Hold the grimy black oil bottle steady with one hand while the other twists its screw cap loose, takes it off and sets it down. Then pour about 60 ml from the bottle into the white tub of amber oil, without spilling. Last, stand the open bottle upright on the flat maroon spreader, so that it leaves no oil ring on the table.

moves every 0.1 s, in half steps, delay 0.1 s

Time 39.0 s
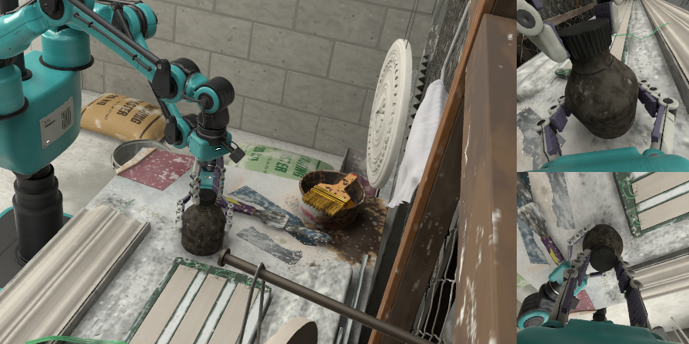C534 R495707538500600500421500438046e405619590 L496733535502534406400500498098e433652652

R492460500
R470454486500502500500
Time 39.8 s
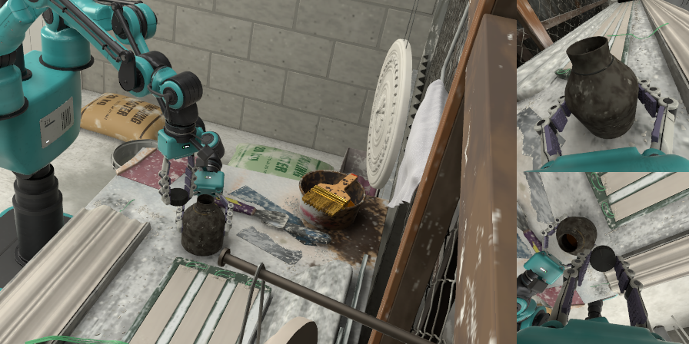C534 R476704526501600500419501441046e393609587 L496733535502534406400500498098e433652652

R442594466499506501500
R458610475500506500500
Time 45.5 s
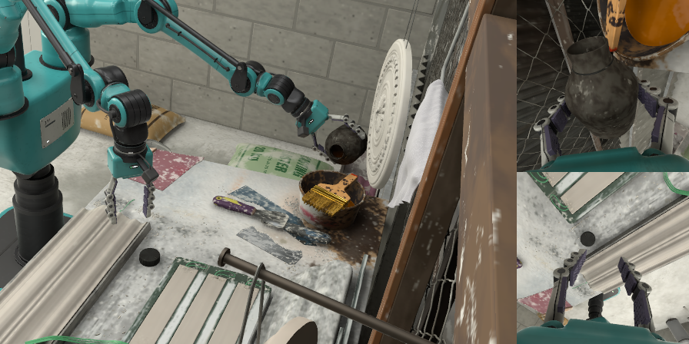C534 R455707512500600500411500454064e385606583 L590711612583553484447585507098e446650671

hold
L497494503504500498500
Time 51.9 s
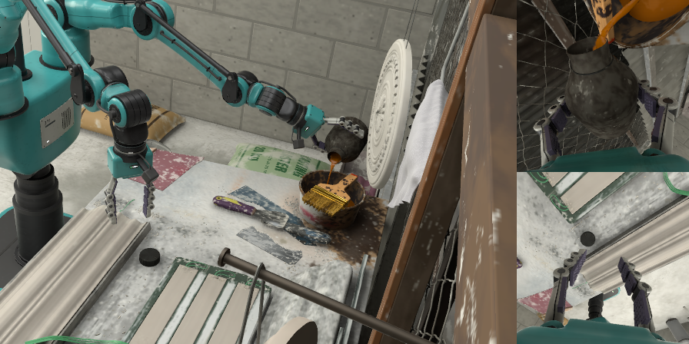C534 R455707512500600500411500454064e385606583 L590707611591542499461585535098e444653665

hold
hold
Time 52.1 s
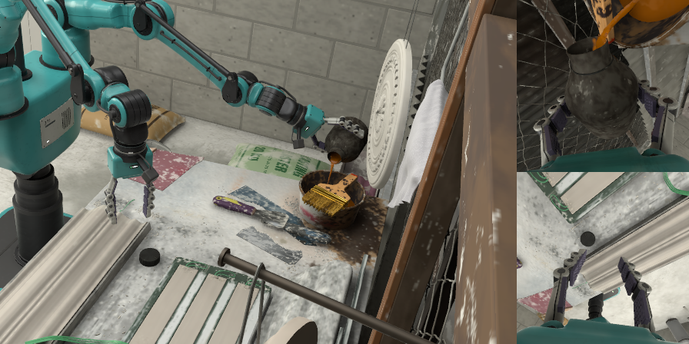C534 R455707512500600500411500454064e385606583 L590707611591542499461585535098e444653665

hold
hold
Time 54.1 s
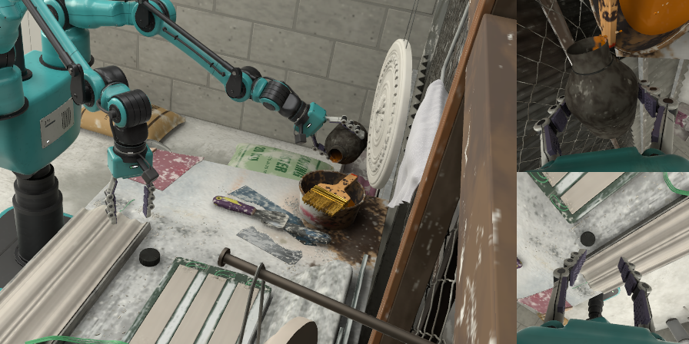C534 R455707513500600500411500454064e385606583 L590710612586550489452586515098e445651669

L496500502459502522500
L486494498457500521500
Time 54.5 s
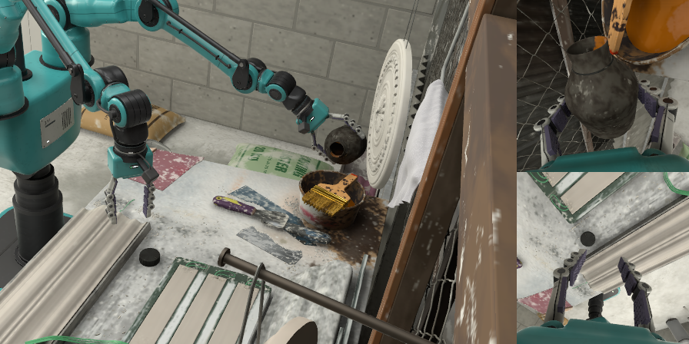C534 R455707512500600500411500454064e385606583 L588710611579556476441581495098e446646673

L443476486459502522500
L423480487462508525500
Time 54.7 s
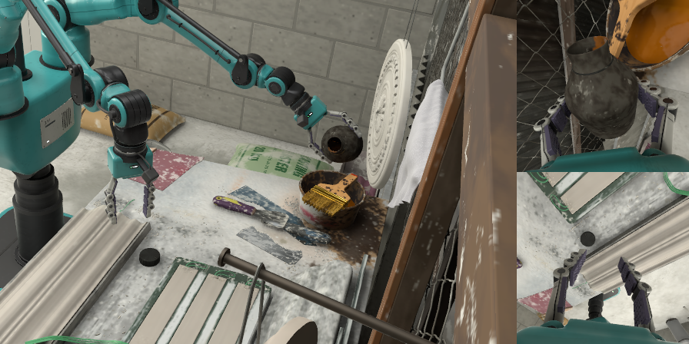C534 R455707512500600500411500454064e385606583 L584709610576557469436576485098e444641674

L405486489467516527500
L387496497473524530500
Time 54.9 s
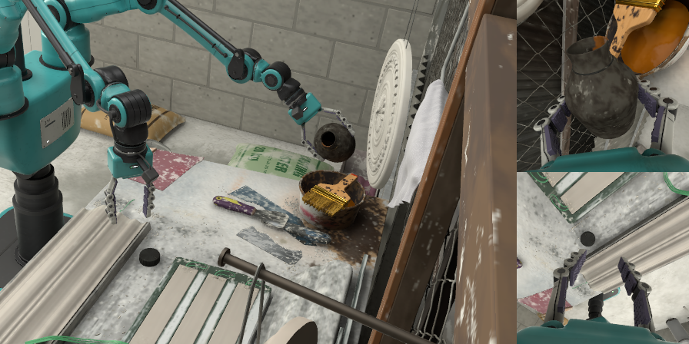C534 R455707512500600500411500454064e385606583 L577708609570559461431569480098e442634676

L374504502479532529500
L366510505485536529500
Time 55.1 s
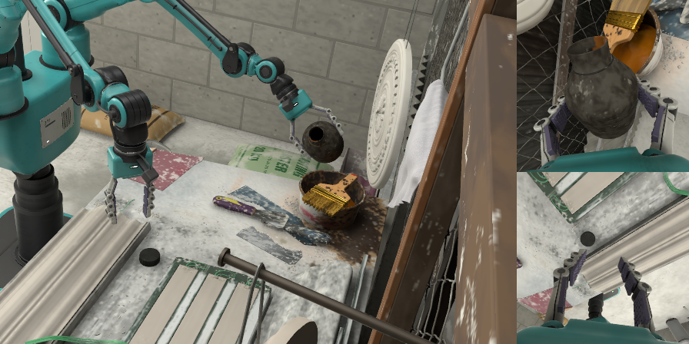C534 R455707512500600500411500454064e385606583 L567708609562562451424562481098e440627679

L363512506486538528500
L364514507486538528500
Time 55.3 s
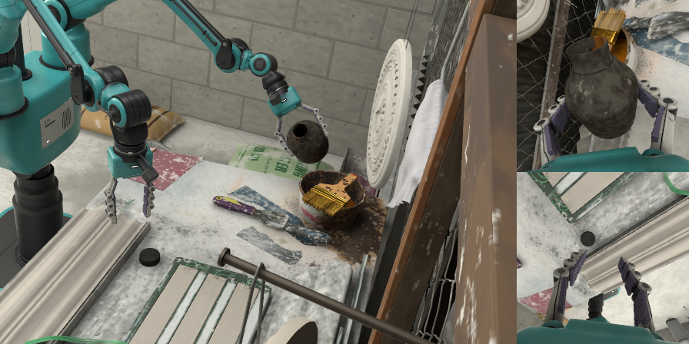C534 R455707513500600500411500454064e385606583 L556710609552564443418555487098e437622682

L363514508485540529500
L363514508486540530500
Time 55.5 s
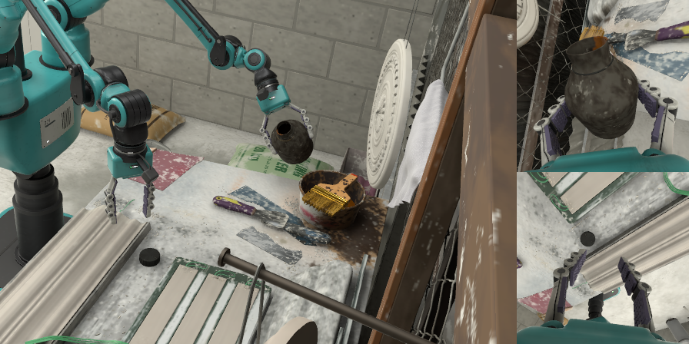C534 R455707512500600500411500454064e385606583 L542712610537565433411546495098e436618684

L363512508486540530500
L363512508487540529500
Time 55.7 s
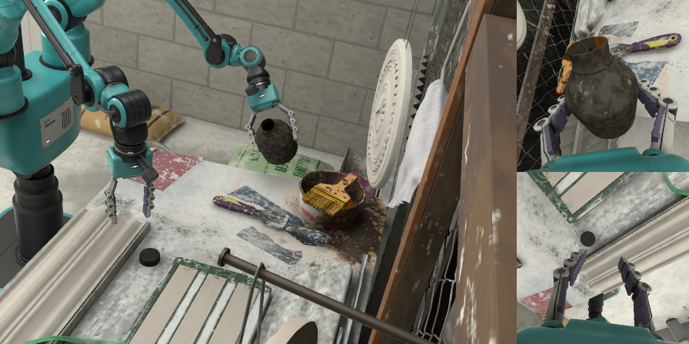C534 R455707513500600500411500454064e385606583 L534713610527565429408540501098e435616686

L363514508486538528500
L362514510486538528500
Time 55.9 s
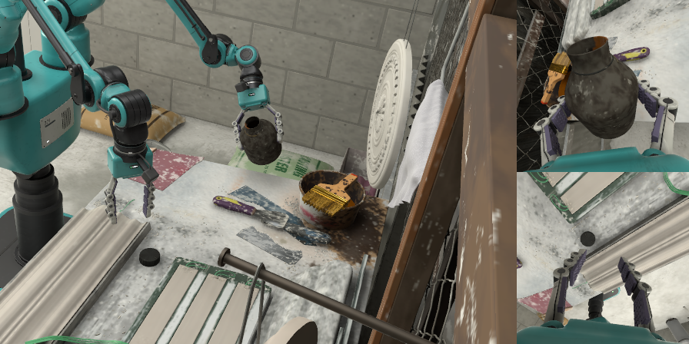C534 R455707512500600500411500454064e385606583 L523714610515563424406533510098e434615687

L363514511486540528500
L363514511487540529500
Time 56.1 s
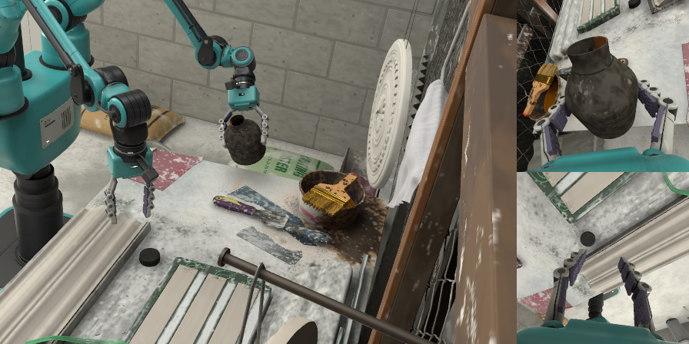C534 R455707512500600500411500454064e385606583 L511715611502561420405527518098e434615688

L363514511487540529500
L363516511487540529500
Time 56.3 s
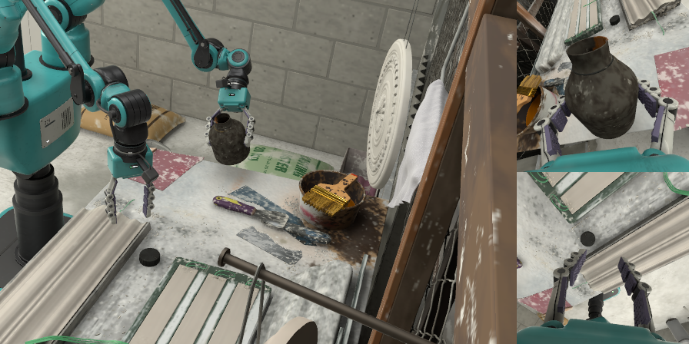C534 R455707513500600500411500454064e385606583 L500717612488557419406520527098e435616688

L362518513485540529500
L362524513485540529500
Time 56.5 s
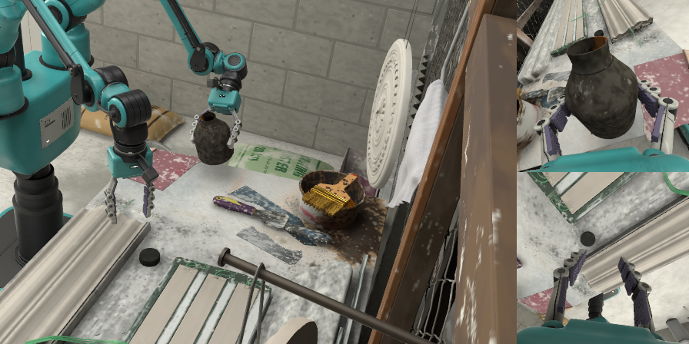C534 R455707512500600500411500454064e385606583 L486719613472551418409512539098e436617688

L363530511486538528500
L373532512487536526500
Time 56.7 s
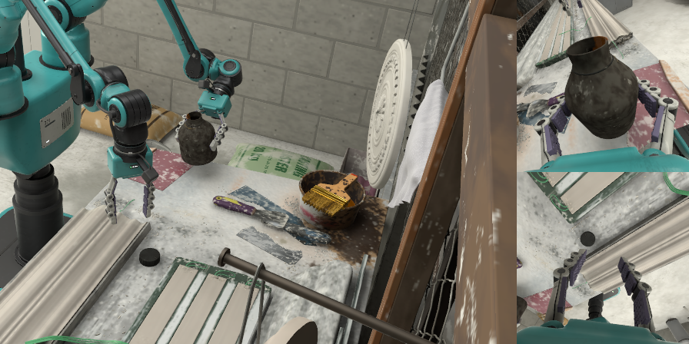C534 R455707513500600500411500454064e385606583 L475721614460544420412507548098e438620687

L386532510490534523500
L407526510491528519500
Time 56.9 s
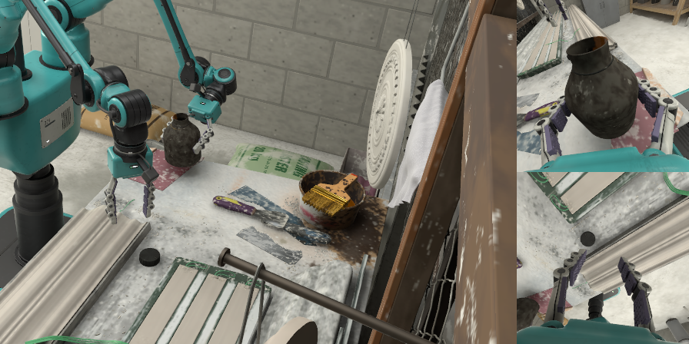C534 R455707512500600500411500454064e385606583 L466724614450539422417503555098e440624685

L430522509495522514500
L456512506498514509500
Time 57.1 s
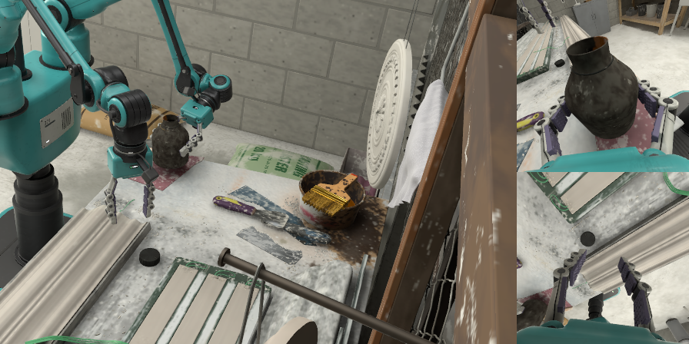C534 R455707512500600500411500454064e385606583 L462726615445536424419502559098e442627684

L478506504499508504500
L492500503
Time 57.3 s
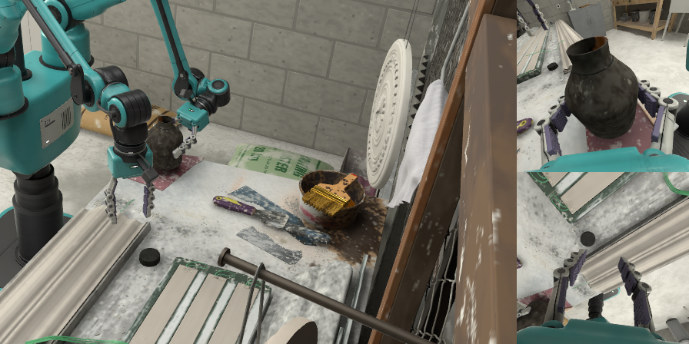C534 R455707512500600500411500454064e385606583 L459727615442534426421500561098e442629683

hold
hold
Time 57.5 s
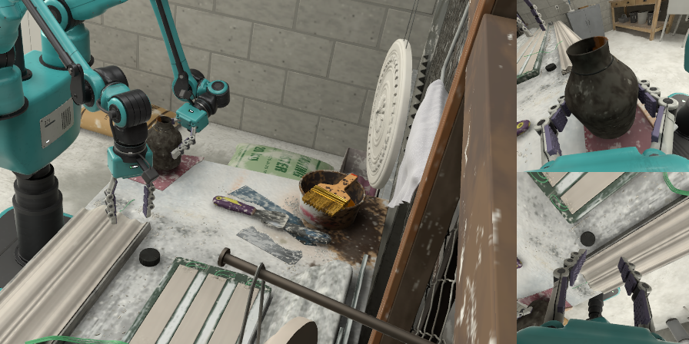C534 R455707512500600500411500454064e385606583 L459727615442534426421500562098e442629683

L499512504
L499526504
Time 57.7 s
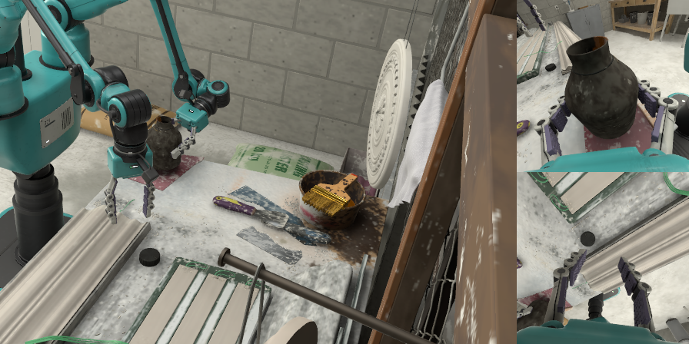C534 R455706513500600500411500454064e385606583 L459727615442534426421500562098e442629683

L499532504
L500526503
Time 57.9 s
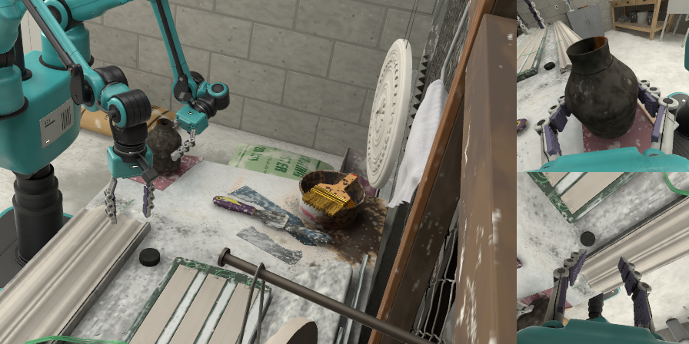C534 R455707512500600500411500454064e385606583 L459730615442534426421500562098e444632682

L500514503
hold
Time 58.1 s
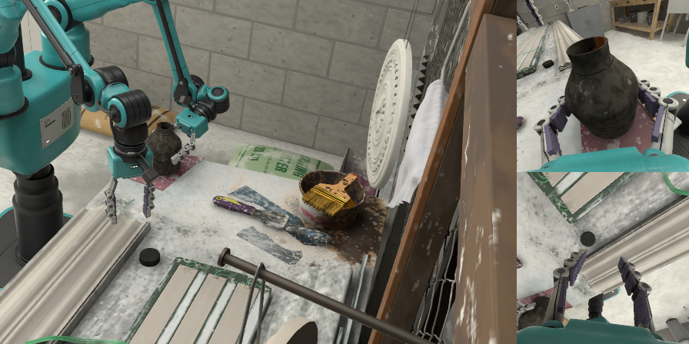C534 R455707512500600500411500454064e385606583 L459732615442534426421500562098e445634682

hold
hold
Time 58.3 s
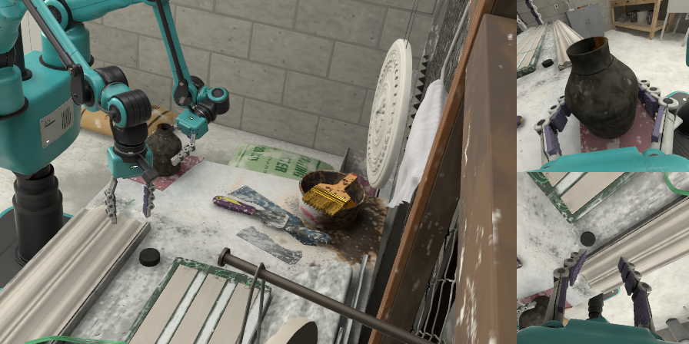C534 R455706512500600500411500454064e385606583 L459733615442534426421500562098e445634682

L499498501500500500518
hold
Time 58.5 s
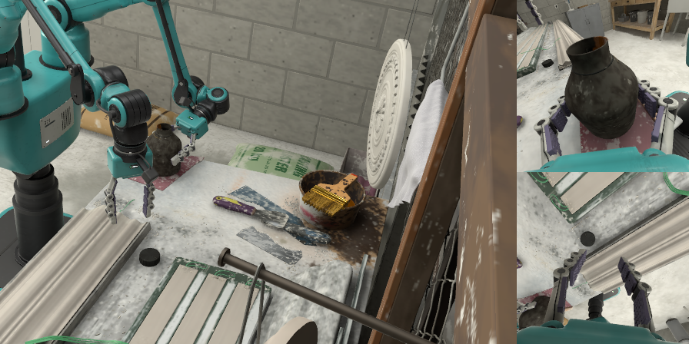C534 R455707513500600500411500454064e385606583 L459733615442534426421500562098e445634682

hold
hold
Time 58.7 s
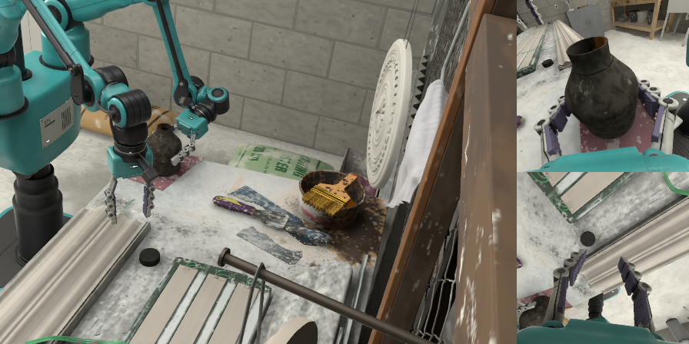C534 R455707513500600500411500454064e385606583 L459733615442534426421500562108e445634682

hold
hold
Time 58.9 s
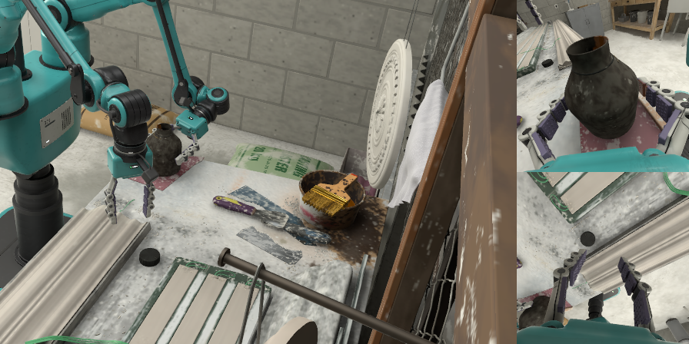C534 R455707512500600500411500454064e385606583 L459733615442534426421500562116e445634682

L502490507
L508480515500496500500
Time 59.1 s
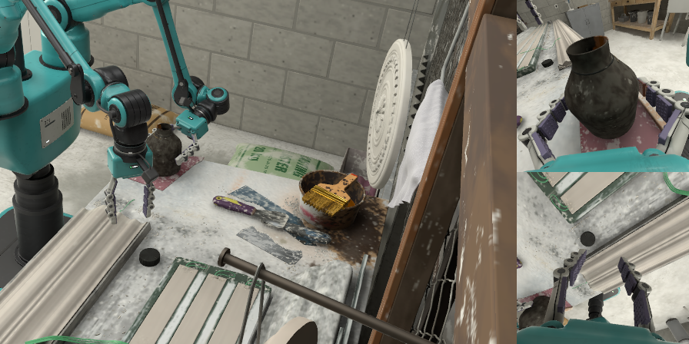C534 R455707512500600500411500454064e385606583 L459732615442534426421500562116e445634682

L517466526500492500500
L526452537500490500500
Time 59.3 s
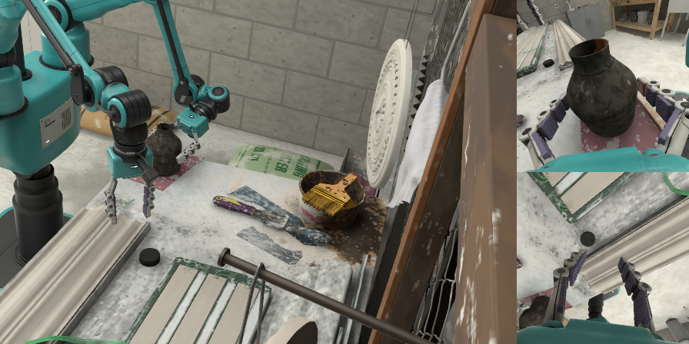C534 R455707512500600500411500454064e385606583 L460730617443534425420500560116e444632684

L535440548500486500500
L542430554500484500500
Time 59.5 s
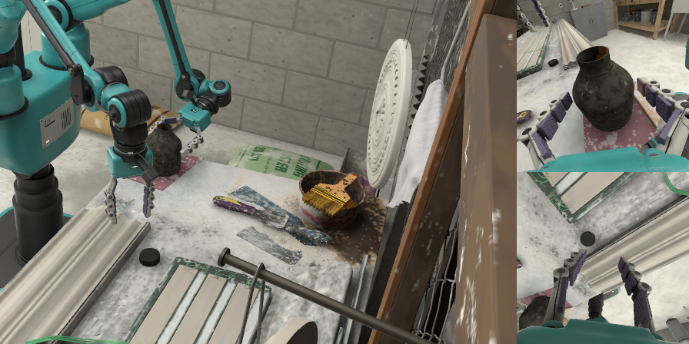C534 R455707513500600500411500454064e385606583 L463726620446535423418500558116e443628687

L544428556500484500500
L539432552499486499500
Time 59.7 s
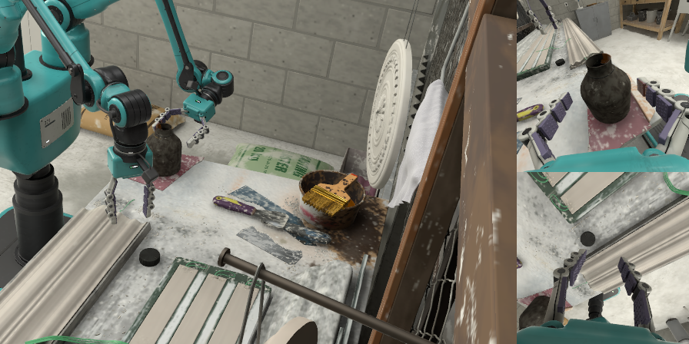C534 R455707513500600500411500454064e385606583 L467720625450535421415500553116e441623691

L531442544499488499500
L523454534499490499500
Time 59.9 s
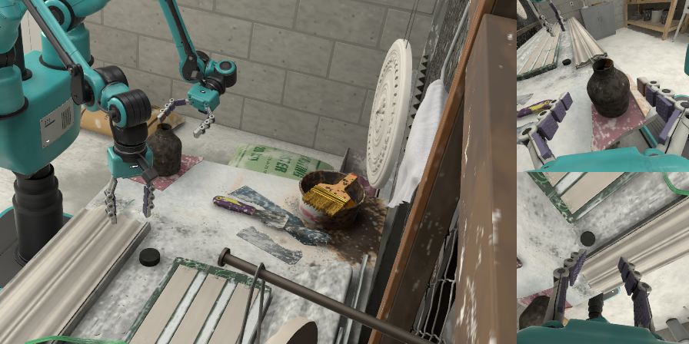C534 R455707513500600500411500454064e385606583 L471714629454535419413501550116e439619694

L517468523499492501500
L509482514
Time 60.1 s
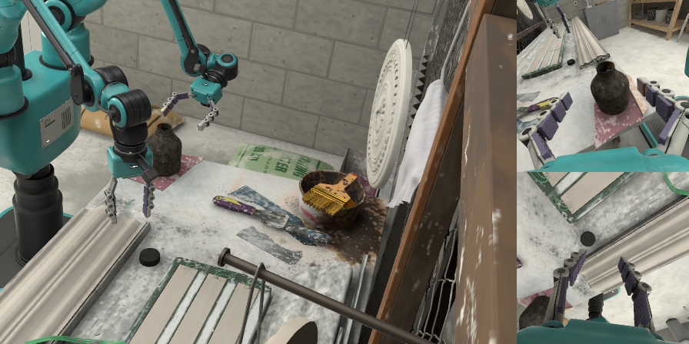C534 R455706513500600500411500454064e385606583 L472712631455535418412501548116e438617696

hold
hold
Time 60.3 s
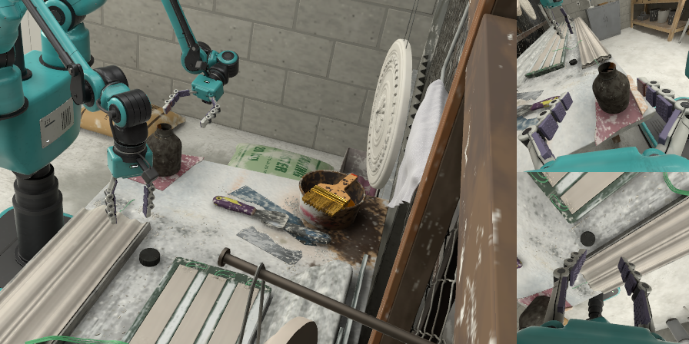C534 R455707513500600500411500454064e385606583 L473711631456534417412500547116e438617697

hold
hold
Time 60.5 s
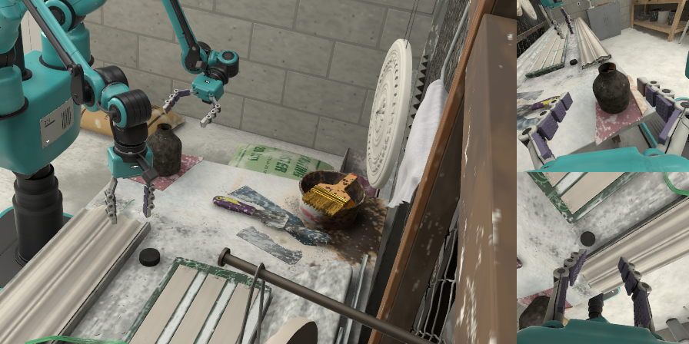C534 R455707513500600500411500454064e385606583 L472711631456534417412500547116e438617697

hold
hold
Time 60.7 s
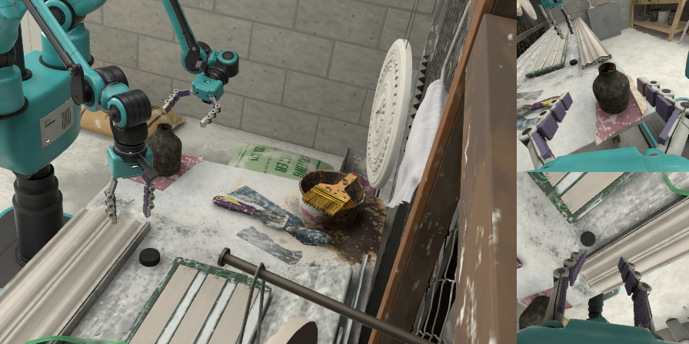C534 R455706513500600500411500454064e385606583 L472711631456534417412500547116e438617697

hold
hold
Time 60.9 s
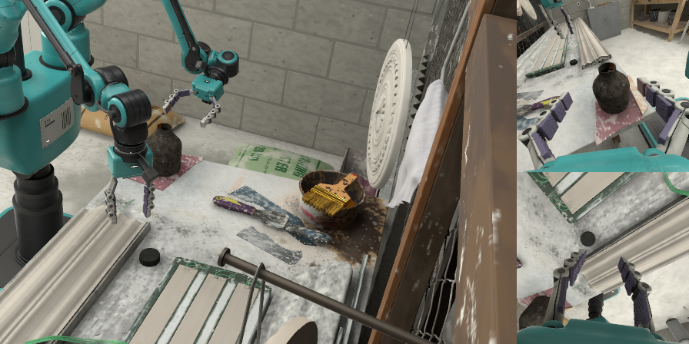C534 R455706513500600500411500454064e385606583 L472711631456534417412500547116e438617697

hold
hold
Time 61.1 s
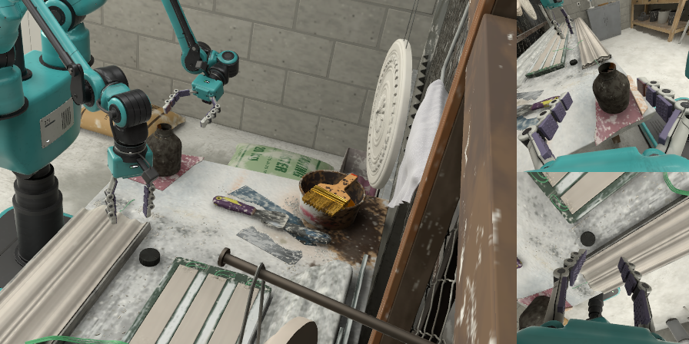C534 R455706513500600500411500454064e385606583 L472711631456534417412500547116e438617697

hold
hold
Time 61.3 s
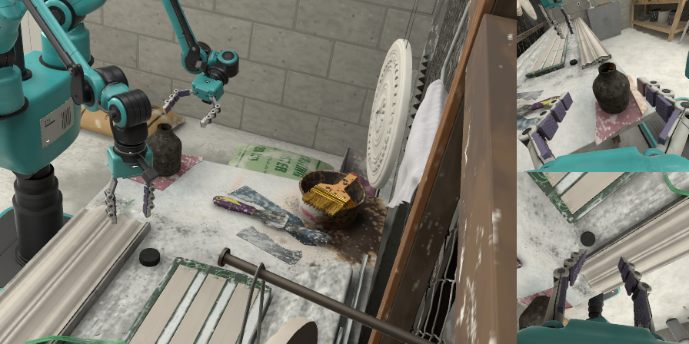C534 R455706513500600500411500454064e385606583 L472711631456534417412500547116e438617697

hold
hold
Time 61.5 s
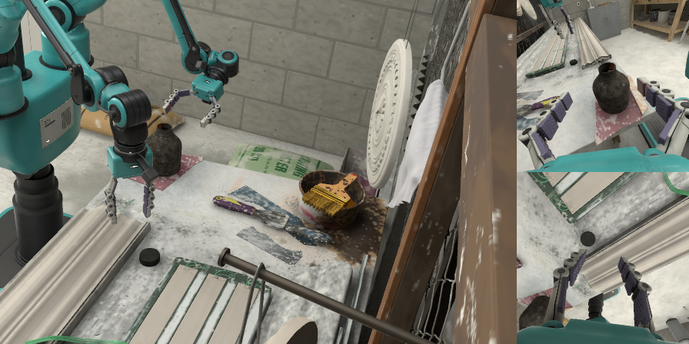C534 R455706513500600500411500454064e385606583 L472711631456534417412500547116e438617697

hold
hold
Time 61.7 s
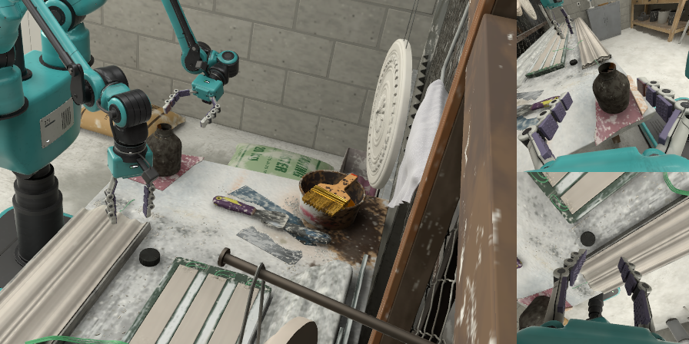C534 R455706513500600500411500454064e385606583 L472711631456534417412500547116e438617697

done
